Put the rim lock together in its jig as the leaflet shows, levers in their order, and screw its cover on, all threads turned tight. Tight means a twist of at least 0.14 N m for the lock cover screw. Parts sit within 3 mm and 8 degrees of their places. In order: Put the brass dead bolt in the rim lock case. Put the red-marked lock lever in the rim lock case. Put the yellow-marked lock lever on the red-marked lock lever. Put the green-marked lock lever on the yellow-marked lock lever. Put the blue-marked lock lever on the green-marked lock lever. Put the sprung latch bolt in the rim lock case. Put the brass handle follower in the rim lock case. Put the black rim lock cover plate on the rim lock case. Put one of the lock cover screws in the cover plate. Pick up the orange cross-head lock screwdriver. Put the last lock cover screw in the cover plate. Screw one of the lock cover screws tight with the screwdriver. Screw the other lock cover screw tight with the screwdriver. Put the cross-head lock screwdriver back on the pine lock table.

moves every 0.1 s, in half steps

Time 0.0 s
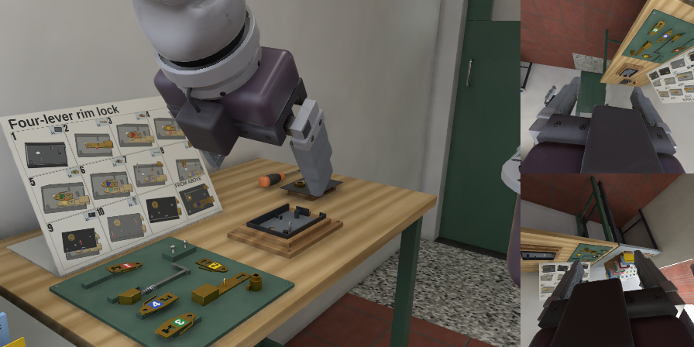C517 R594546409434574486511491401094e633435409 L502527356529573562414491551094e512422316

R502498498 L502498498
B502499501
B508495505
R500500500 B516489511
B524484516
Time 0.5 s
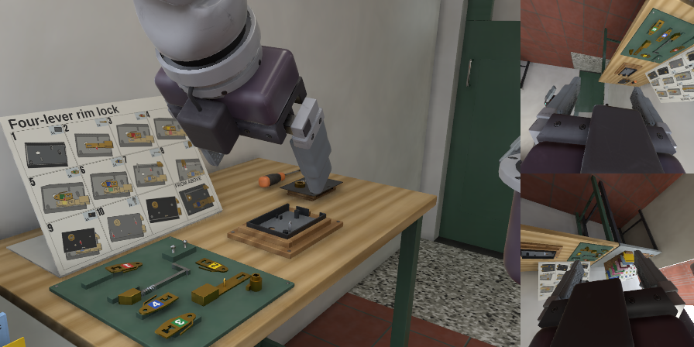C517 R593545413434574485513491401094e632435413 L502527358528573563413491549094e512422318

L502500511 B531479521
B538475526
B544471530
B550468533
B554466535
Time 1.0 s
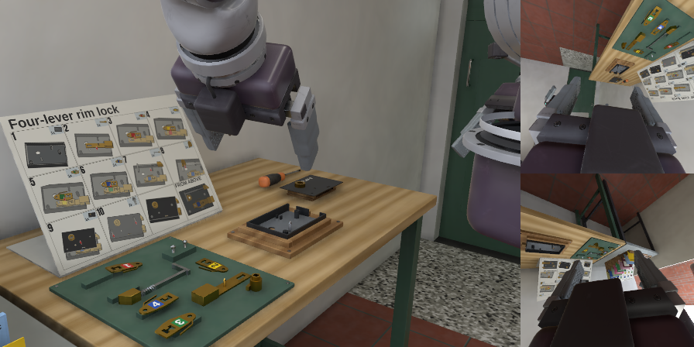C517 R585545440436574477524491403094e625435441 L500527376521573565409491540094e514422335

B557464538
B559463539
B560463540
B559463539
B558463539
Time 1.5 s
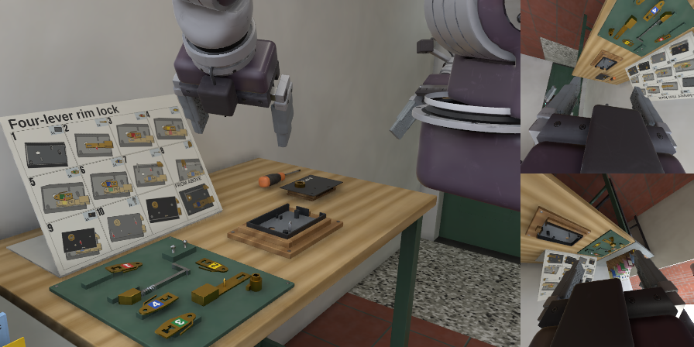C517 R569546474440573468537491408094e608435480 L494527399511573567404491526094e514422359

B555464537
B551467534
B546470531
B541474528
B535478523
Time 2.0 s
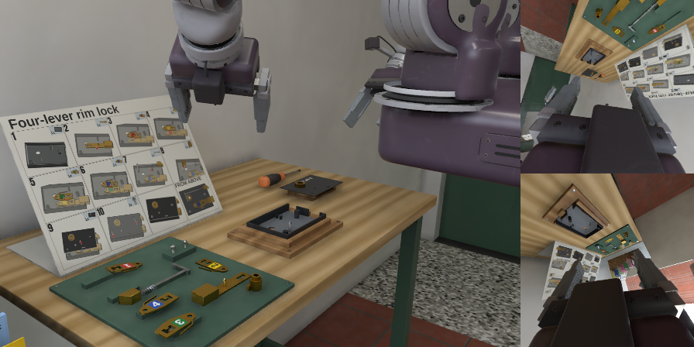C517 R552546500444573461548490413094e590435511 L487527416503573568401491514094e512422380

B527482518
B520487513
B512492508
hold
hold
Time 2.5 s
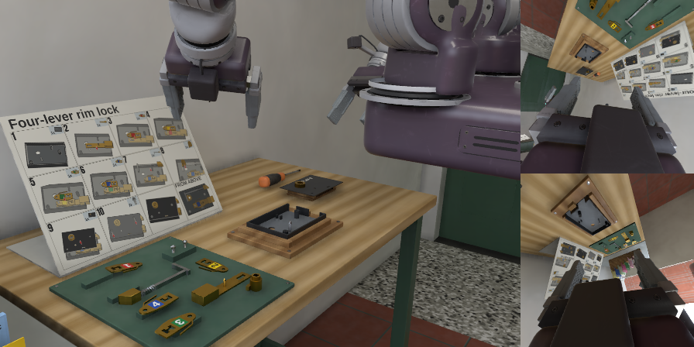C517 R547546507446573459551490414094e583435522 L485527421501573568401491511094e510422387

hold
hold
hold
hold
hold
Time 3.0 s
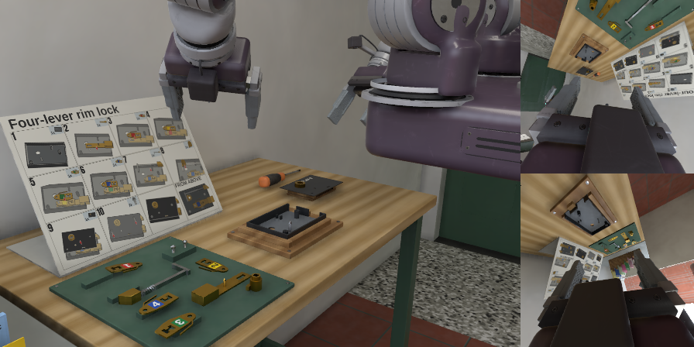C517 R547546506446574460551491414094e583435522 L484527420501573568401491511094e510422387

hold
hold
R502500498 L502500498
R502512498e500514500 L502512498e500514500
R502530500e500530500 L502528500e500530500
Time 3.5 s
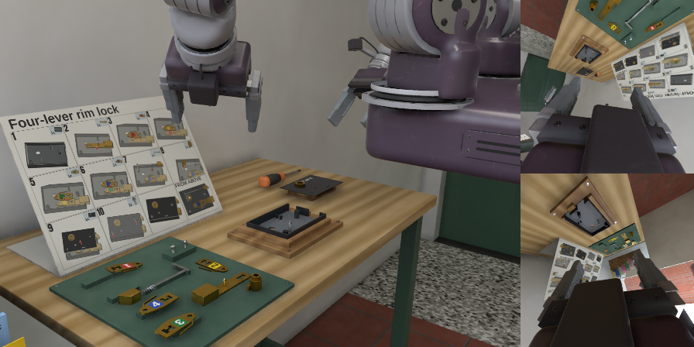C517 R547548506446574460551491414094e583436522 L485529420501573568401491511094e510423387

R500542500e500542500 L502542500e498542500
R500544500e500544502 L502544500e498544500
R502540498e500540500 L502540498e502542500
R502526498e503528494 L500526498e506532501
hold
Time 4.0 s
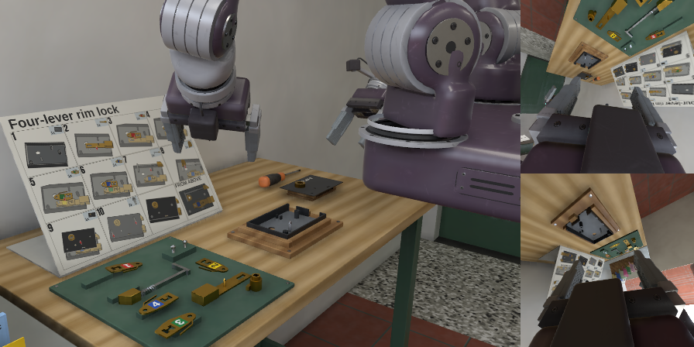C517 R547557506446574460551491414094e583447522 L484539420501573568401491511094e510434387

L502500498
hold
L502500500
R502500500
R502500502500498500460 L502500500500502500460
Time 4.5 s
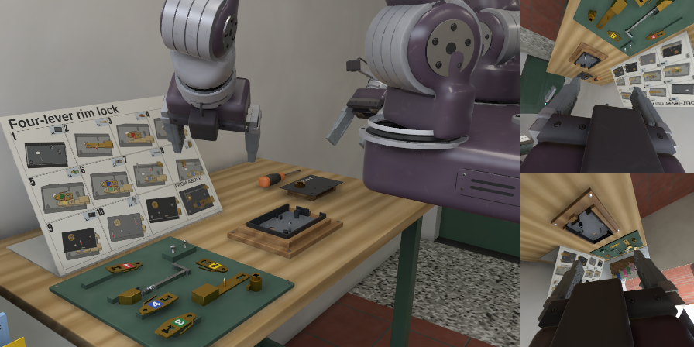C517 R547557506446574459551491414094e583447522 L484539420501573568401491511092e510434387

R501502504502496500460 L504502499500504502500
R498504510506492501463 L505504497497510506500
R497506518512484500500 L505506497494518509500
R497508526516478499500 L505510497491526513500
R495512538520470500500 L507516493490536519500
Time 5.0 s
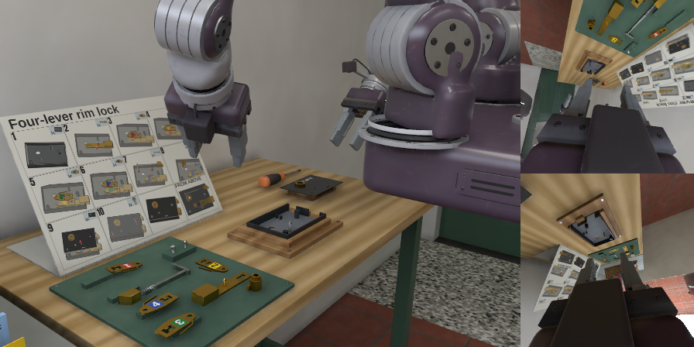C517 R546559511451577460562498422046e581447522 L485541420506576564405484527054e509434388

R491516545527462499500 L510520492488546522500
R490520553531456498500 L512522492487552524500
R489520557531454496500 L510522492487556524500
R489520557532454494500 L510522490488558522500
R489520559532454492500 L509522487488558522500
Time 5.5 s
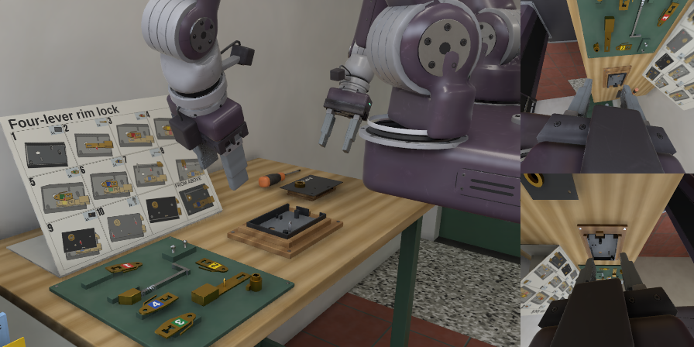C517 R543565526470589466589513455046e575449522 L488548417517585549436472571054e507436392

R489520559532454492500 L507520487490558522500
R488522561532454490500 L507520487492560521500
R490522565534454490500 L506520489492560519500
R487524569534454490500 L506520489492560519500
R486526573534454490500 L504518489492560519500
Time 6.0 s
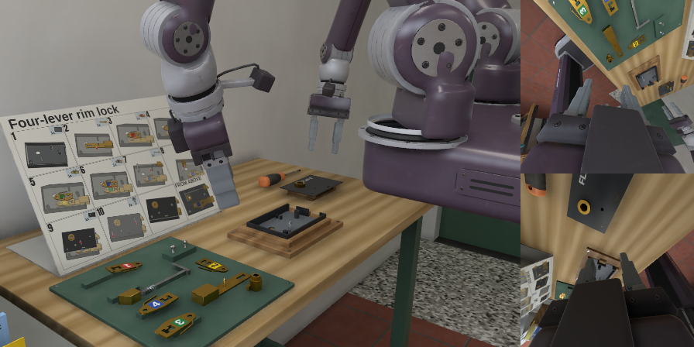C517 R539571544490599486599511501046e567454523 L489554414522592531489471595054e504437396

R485526577536456493500 L502518488495560517500
R485528579537456497500 L502518488495560515500
R485528579539458499500 L502518490495560515500
R487528577538462501500 L502516490495562515500
R489528567532470504500 L500516490497562514500
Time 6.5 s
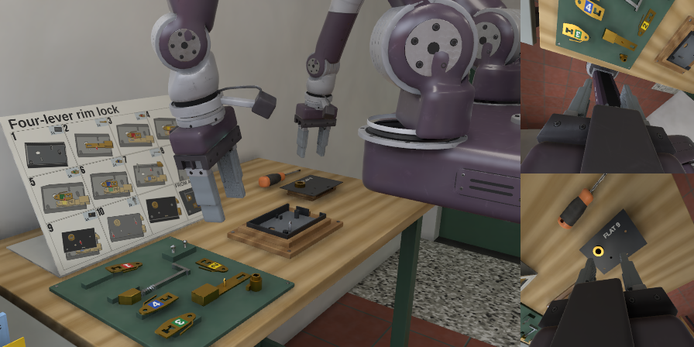C517 R534578565491598516592501540046e562462526 L488559412521597514546478586054e503439401

R494534540520482504500 L500516492498562512500
R499538516508492502500 L497516493498562512500
R504530503 L497516493498562510500
R504518499 L497516493498562510500
L495514495500562510500
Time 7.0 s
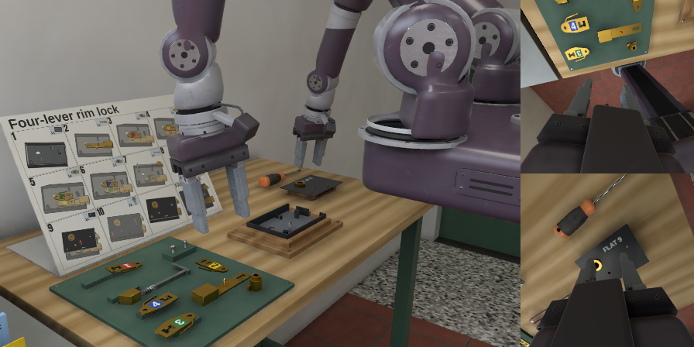C517 R533586568489597521589500545046e561469529 L487564410516599501588485546054e501441405

R502500498 L492514498502562511500
L491516502504562511500
L493514503504554511500
L496508501503530507500
hold
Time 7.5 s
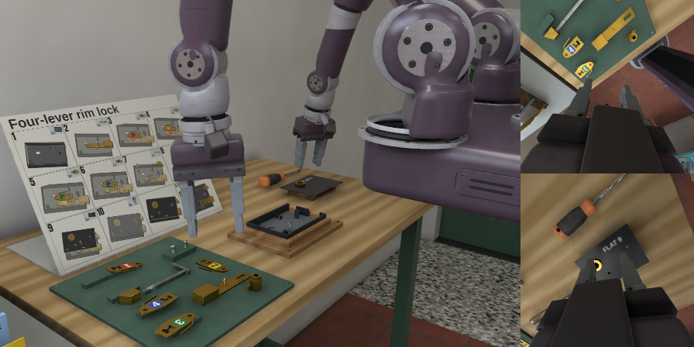C517 R533586568489597521589500545046e560469529 L485567411508600498600492505054e500443407

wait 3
L502498498500500500500
R504498499 L502496498
hold
L502498498
hold
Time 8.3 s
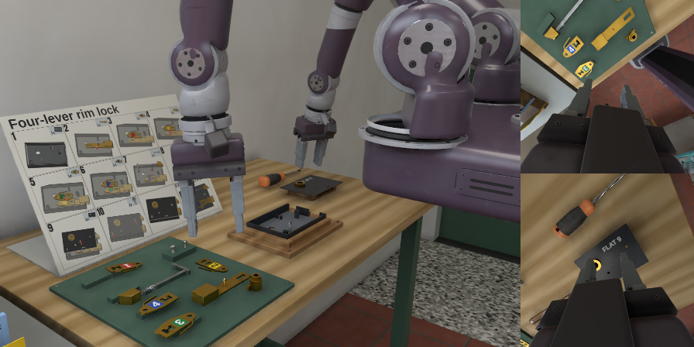C517 R534586568489597521589500545046e561469529 L485567411508600498600492505054e500443407

hold
R500498498502500500500 L495506503503526507500
R498498498 L491514506504550511500
L490518508506562511500
L488516508504562511500
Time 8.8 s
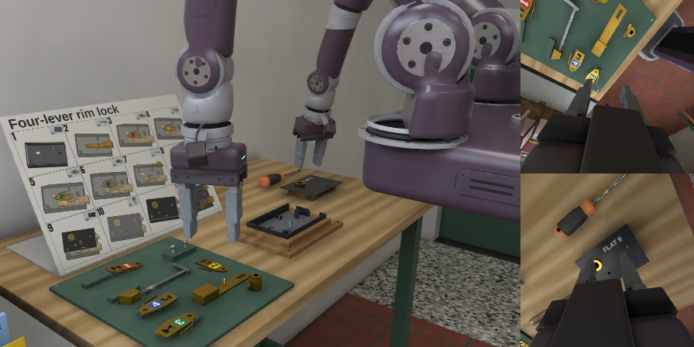C517 R533586568489597522589500545046e560469529 L483570412501600500595499470054e499445408

R502498498 L488516508502562513500
L490514510501562515500
L490514510501562515500
L488514510499562514500
L486512511499560518500
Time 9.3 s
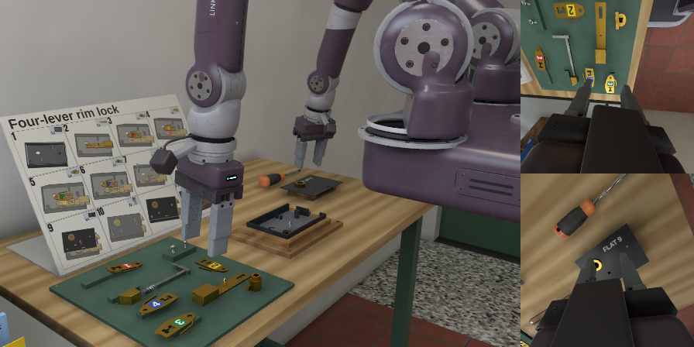C517 R533586568489597522589500545046e560469529 L479574415489599502563509423054e501449409

L484510511498558522500
L490512512496560520500
L496514511495560513500
L504516513495562505500
L510518514494562497500
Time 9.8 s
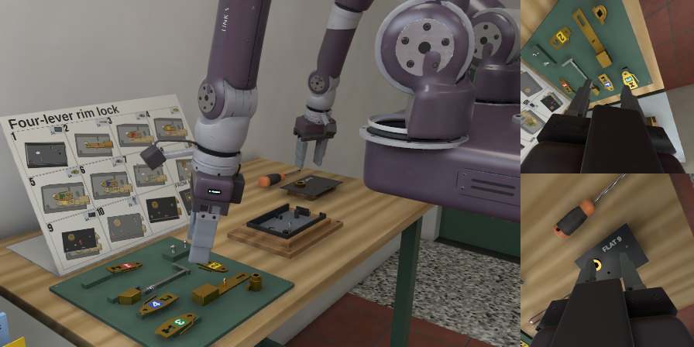C517 R533586568489597522589500545046e560469529 L477578419480598508510510401054e510456408

L516520513493562493500
L516518511493562493500
L510516512496560501500
L504514513498556510500
L500512512499554514500
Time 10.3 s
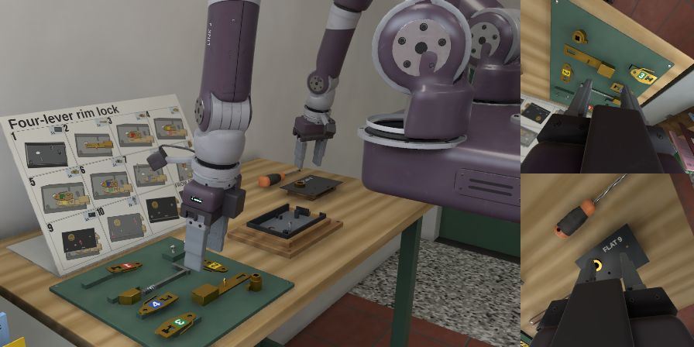C517 R533586568489597522589500545046e560469529 L479583423484598512456504410054e504459410

L498512510497548514500
L499522506498532508500
L502534502499516504500
L502532500
L500520500
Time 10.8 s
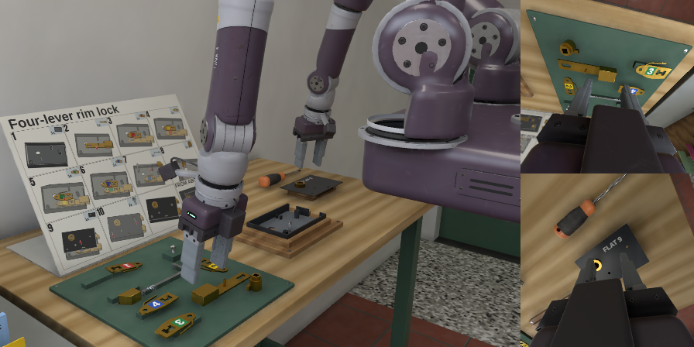C517 R533586568489597522589500545046e560469529 L479590424482597514438500422054e508467410

L502508498
hold
L502498498500500500500
hold
hold
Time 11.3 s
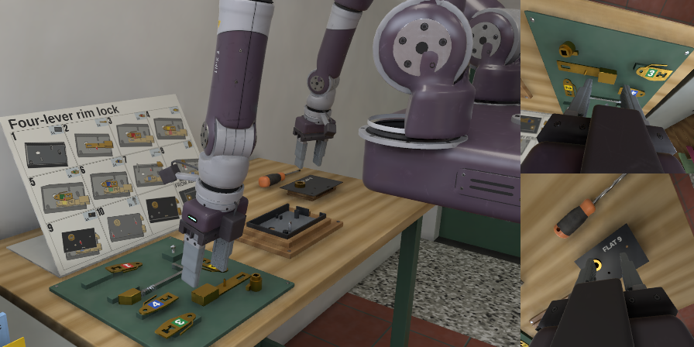C517 R533586568489597522589500545046e560469529 L479591424482597514438500421054e508468410

hold
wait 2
L500512500
L500526500
L502534500498502500500
L502534500
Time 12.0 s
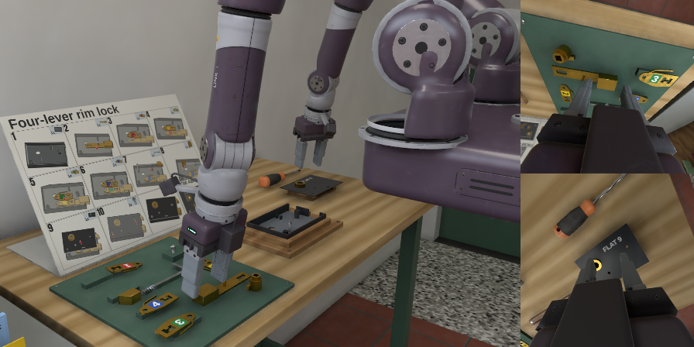C517 R533586568489597522589500545046e560469529 L479597424483598513438499422054e507473410

L502526500
L502516498
L502508498
L502504498
hold
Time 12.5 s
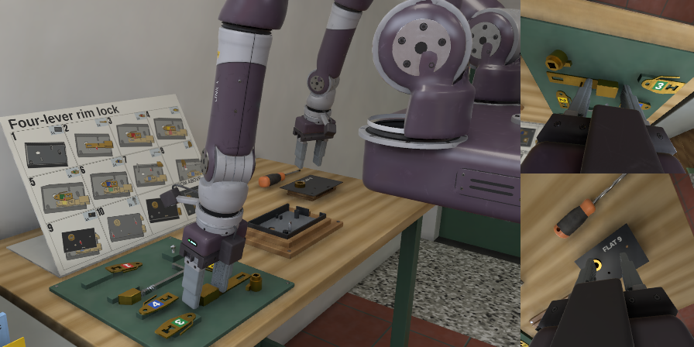C517 R533586568489597522589500545046e560469529 L479600425482598513438499422054e507478411

hold
L500498498500500500460
L500498498500500500460
L502498498500500500463
hold
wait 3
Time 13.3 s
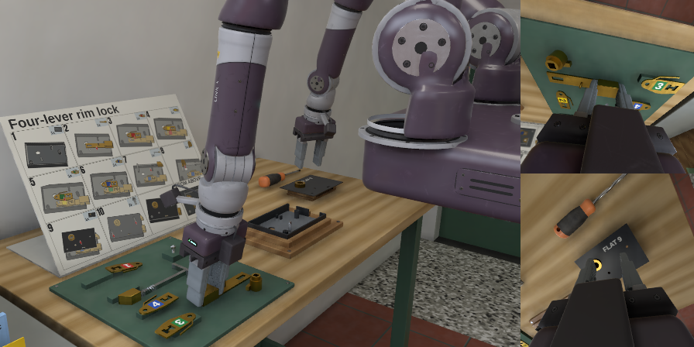C517 R533586568489597522589500545046e560469529 L479600424482598513437499422036e507478411

hold
L500484498
L500468500498498500500
L501452504496494501500
L506446511494490501500
L508452524492482500500
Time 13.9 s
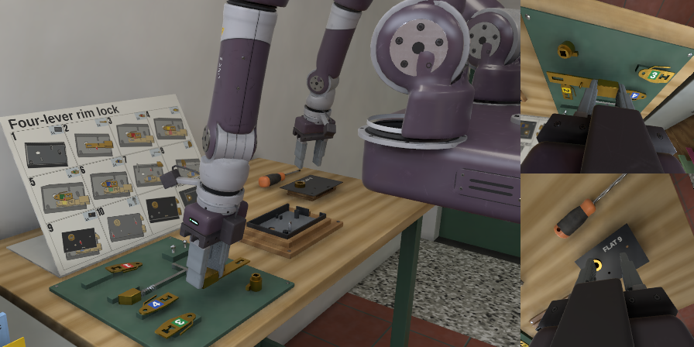C517 R533586568489597522589500545046e560469529 L479592426481598509441497419036e510469412

L509466536494472501500
L513482549500462502500
L517492558506454503500e530508532
Re500502502 L522496565512448502500e527510532
L523496570516444501500e520508532
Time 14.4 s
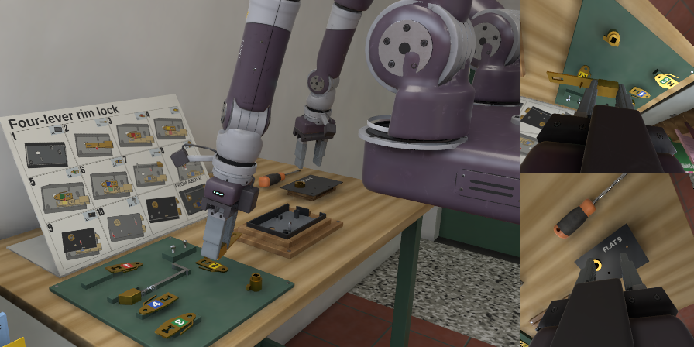C517 R533586568489597522589500545046e560469529 L483587439478597503474497403036e519468420

L525496570520442500500e514506531
Re500502502 L525498570523442498500e515506529
L528498568523444496500e510504531
L528496566523444494500e508502534
L528496565522442492500e505500538
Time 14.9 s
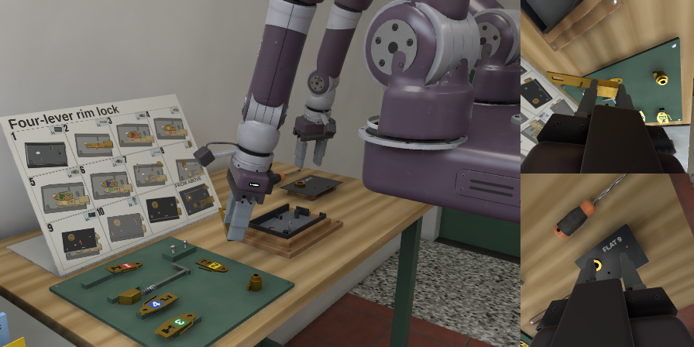C517 R533586568489597522589500545046e560469529 L490587458477597509527515405036e524469428

L529498563520442492500e505502538
L531498559516442491500
L532496557516442489500
L534496557515442487500
L534496555513442486500
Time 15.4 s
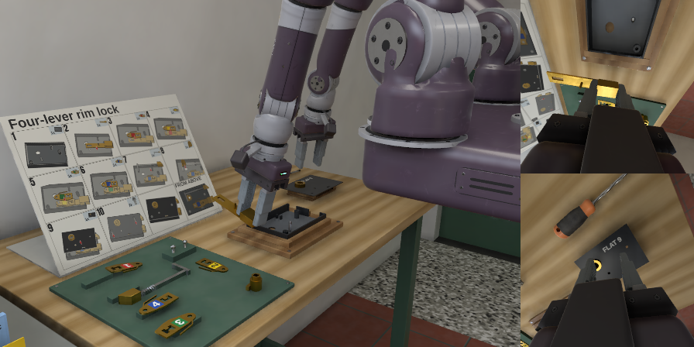C517 R533586568489597522589500545046e560469529 L498586475480597511573523436036e526470437

L535498553511442484500
L535498550510440481500
L538496548506440479500
L538496548504442478500e503512529
Re500502500 L540496546500442478500e503518527
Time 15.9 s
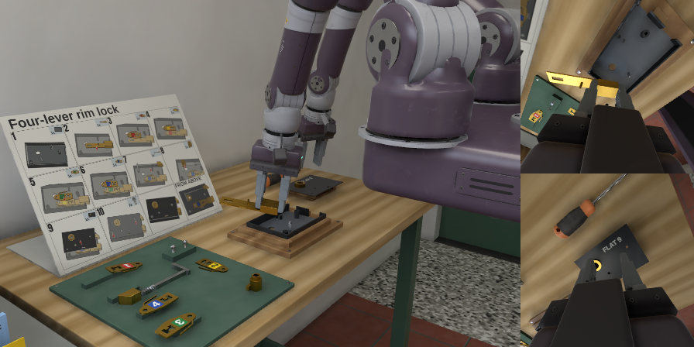C517 R533586568489597522589500545046e560469529 L508586489491599509598510485036e528473445

L540496544497440475500
L541496542492440476500
L541498540490440478500
L541496539485440481500
L542496535481440484500
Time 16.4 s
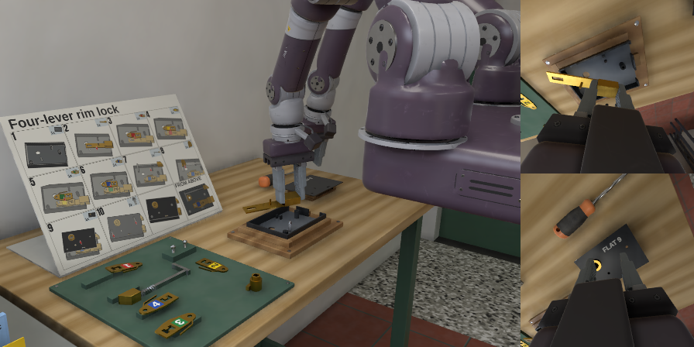C517 R533586568489597522589500545046e560469529 L520586500509600500591492540036e529478454

L543502531480444490500
L539508528479450494500e506532542
L532512522482460497500e505528540
Re498502500 L526516515486468499500e503522535
L517516509490478500500e503520525
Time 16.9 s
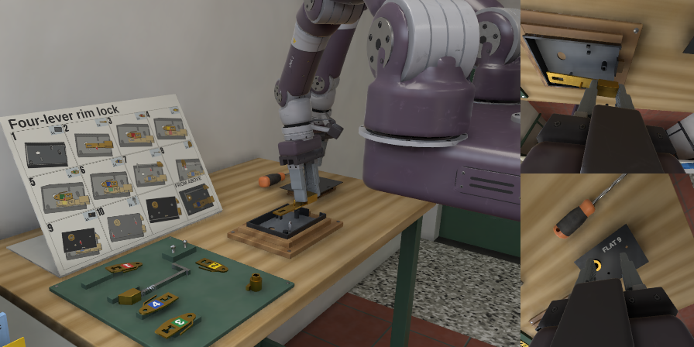C517 R533586568489597522589500545046e560469529 L530588507517598487566498575036e531485465

L510512502494488501500e501516515
L504506501e500508508
Re498502500 L502502498500498500500e498500508
L500500498
hold
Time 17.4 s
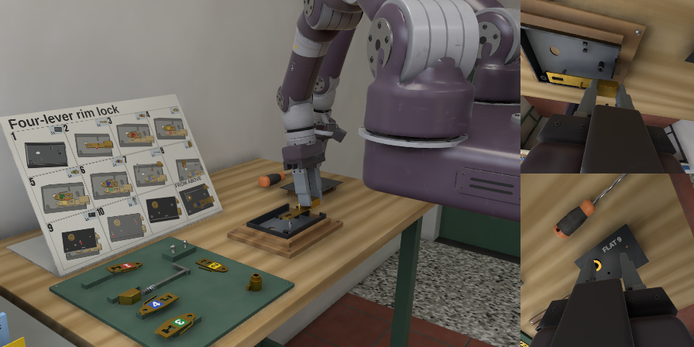C517 R533586568489597522589500545046e560469529 L531591508518597485562500579036e531487467

hold
hold
hold
hold
hold
L499496496
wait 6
L503498496502500502500
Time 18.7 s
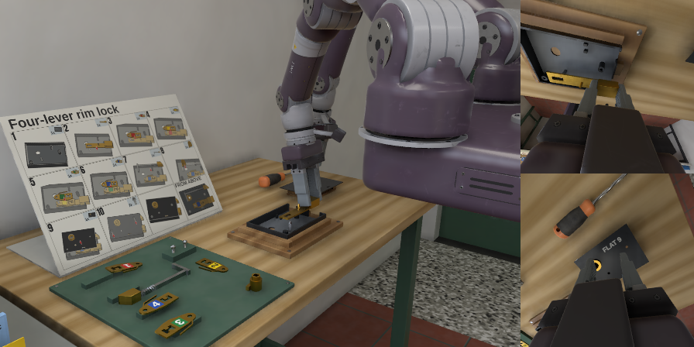C517 R533586568489597522589500545046e560469529 L531591508518597485562500579036e531487467

L507500497504500503500
L511500498504500503500
L511500498504500503500
L509502498504500503500
L503506496
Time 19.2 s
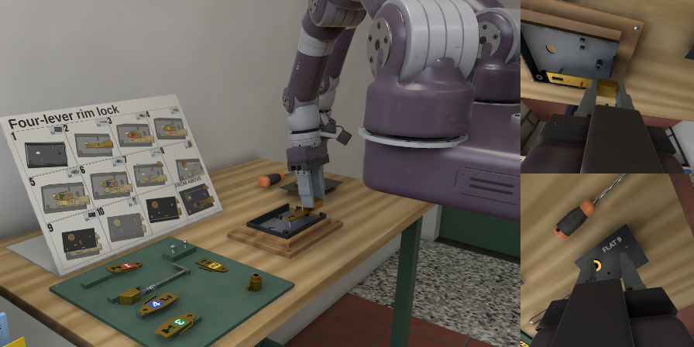C517 R533586568489597522589500545046e560469529 L533592508515598488562500579036e533486467

L501508496
L500510498
L500510498
L500510498
L500508498
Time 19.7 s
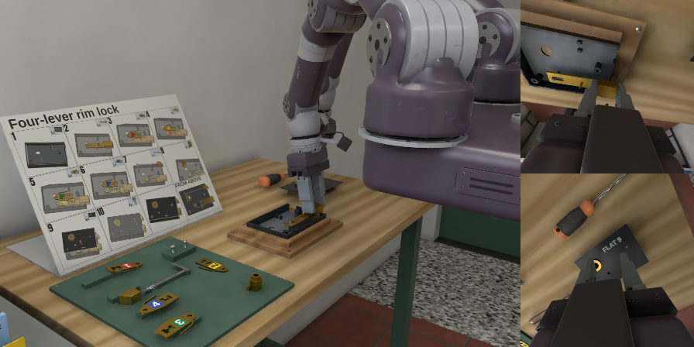C517 R533586568489597522589500545046e560469529 L533595508515598489562500579036e533489467

L501508496
L501508496
L501508496
L500508498
L500508498
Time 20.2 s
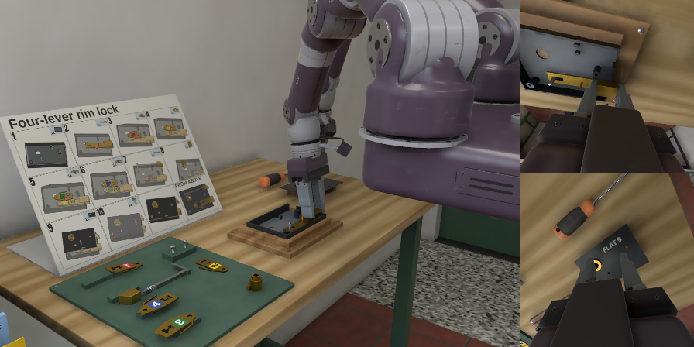C517 R533586568489597522589500545046e560469529 L533598508515598489562500579036e533491468

hold
hold
L500498498
hold
hold
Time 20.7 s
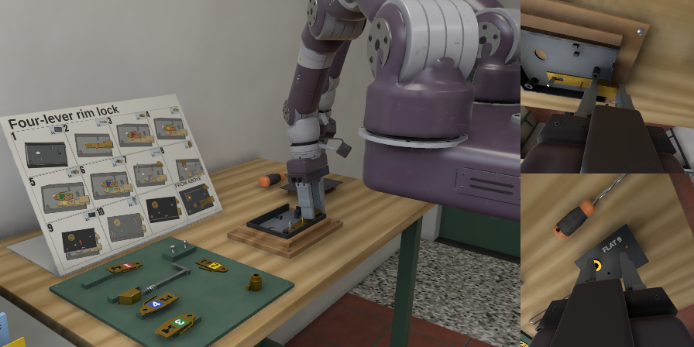C517 R533586568489597522589500545046e560469529 L533598508515598489562499579036e533491468

hold
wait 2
L501498496500500500510
L501498496500500502508
hold
hold
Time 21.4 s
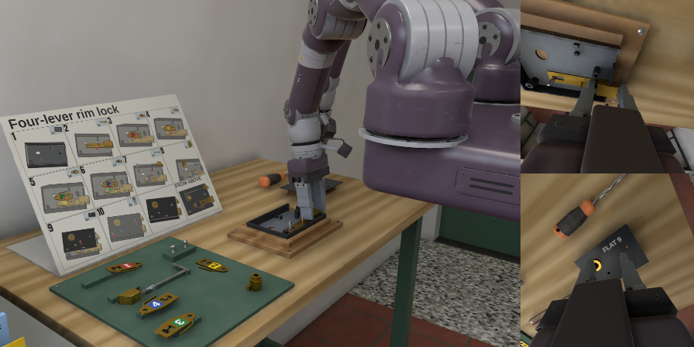C517 R533586568489597522589500545046e560469529 L533598508515598488562500579044e533491468

L500490498
L500476498
L495460495502500498500
L487450493504500499500
L473450491508502502530
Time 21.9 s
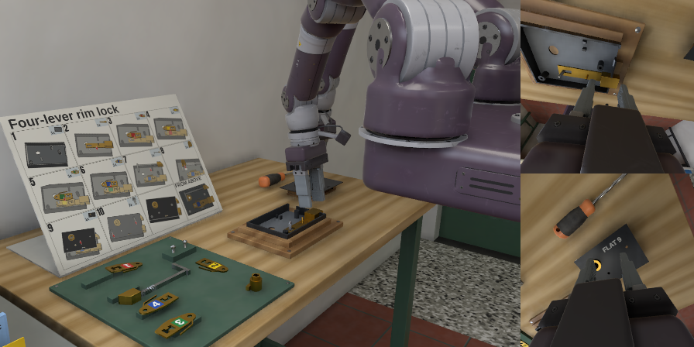C517 R533586568489597522589500545046e560469529 L531590508515598491562498579044e533485466

L456460487514502503500
L436476482522502504500
L417490476527502509500
L404498467528502515500
L398500460527502519500
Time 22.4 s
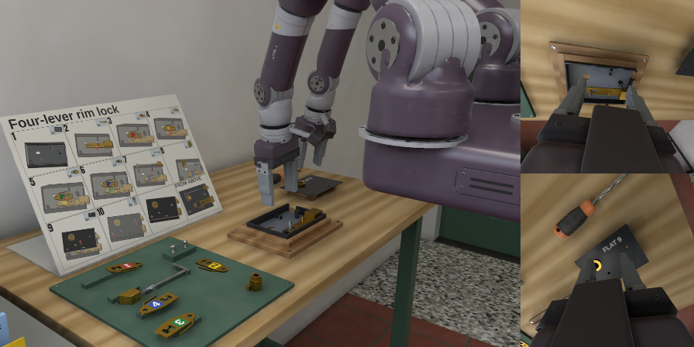C517 R533586568489597522589500545046e560469529 L511586502507599512564486576074e524475456

L395502455524502525500
L393502451517502528500
L396502447511502527500
L401502444503502525500
L404502439495502524500
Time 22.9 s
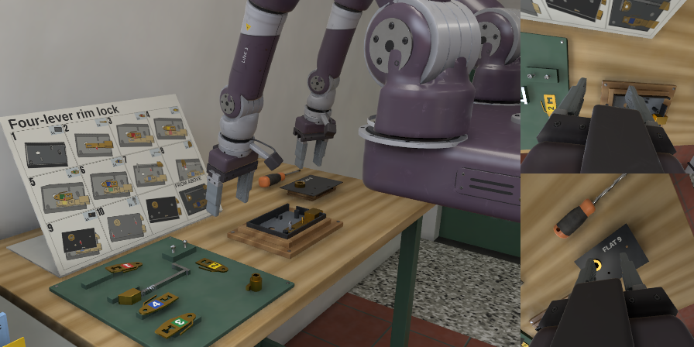C517 R533586568489597522589500545046e560469529 L483587489486596523568493573074e514473446

L407502435490502520500
L409502432485500515500
L410502426480500510500
L413502420475500505500
L416502419472502499500
